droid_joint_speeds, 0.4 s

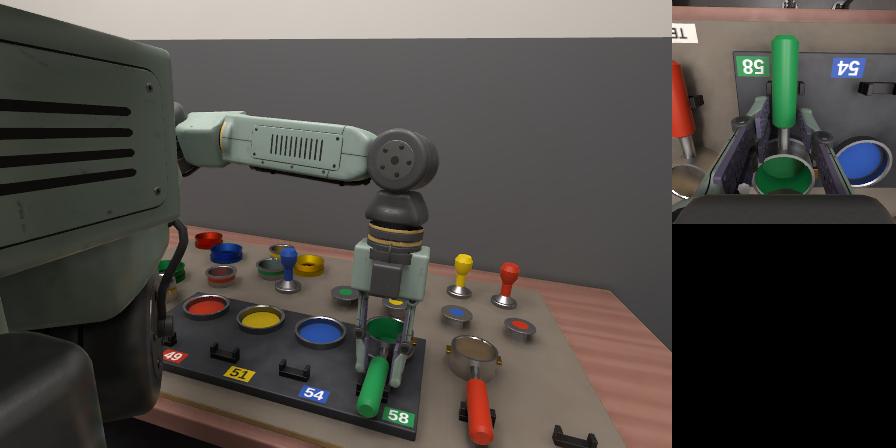R joints -38 106 76 135 63 87 -100, 470 -176 53, -10 0 -100, -2 100 0, 31. Torso joints 570. Base. Camera 78 -225 336, 92 27 -27, 30 -95 6

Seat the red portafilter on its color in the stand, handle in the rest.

[0.04, 0.08, -0.14, -0.11, -0.16, 0.08, 0.01, 0.74, 0.000, 0.000, 0.000, 0.000]
